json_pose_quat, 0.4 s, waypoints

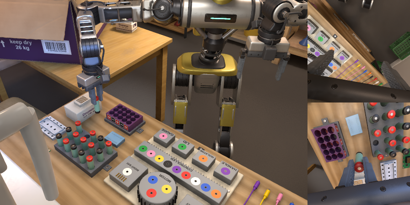R 358 -445 165, 1 -1 -100, 82 -57 1, 20. L 391 99 322, 0 0 -100, 0 100 0, 110. Base. Camera 1165 -178 797, -79 -5 -62, -8 100 1
{"right": {"position": [0.358, -0.445, 0.165], "rotation": [0.006, 0.886, 0.464, 0.002], "gripper": 0.020}, "left": {"position": [0.391, 0.099, 0.322], "rotation": [0.000, 0.001, -1.000, 0.000], "gripper": 0.110}, "base": [0.000, 0.000, 0.000]}

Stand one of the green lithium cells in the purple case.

{"right": {"position": [0.280, -0.396, 0.147], "rotation": [0.000, 0.884, 0.468, 0.003], "gripper": 0.014}, "left": {"position": [0.392, 0.098, 0.322]}}
